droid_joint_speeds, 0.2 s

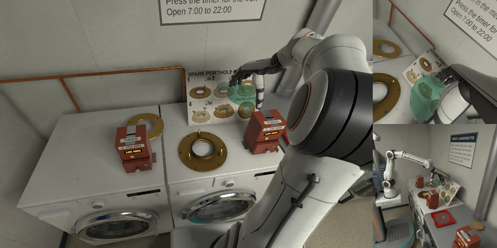R joints 29 10 95 20 64 -86, 626 -173 1123, 3 1 -100, 92 38 3, 136, tips 22 -18 174, 30 155 174, 6 155 175, -17 150 172, -39 146 146. Torso joints 519. Base. Head -6 46. Camera 22 149 1587, 69 -7 -72, -10 -99 0

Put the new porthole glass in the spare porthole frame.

[0.00, 0.00, 0.00, 0.00, 0.00, 0.00, 0.00, 0.000, 0.000, 0.000, 0.000, 0.000, 0.000, 0.000, 0.000, 0.000, 0.000, 0.000, 0.000, 0.000, 0.000, 0.000, 0.000, -0.005, 0.140, 0.00, 0.00, 0.00]
